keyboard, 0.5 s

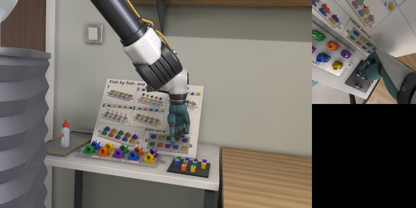R 77 263 987, -5 83 -56, 21 56 80, 4, tips 15 33 124, 16 60 125, 6 44 71, -10 40 63, -21 40 57. Base. Camera 336, 1 13 99, 100 -6 0

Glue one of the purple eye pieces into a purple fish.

> a27 r4 w7 i3 q30 j10 x4
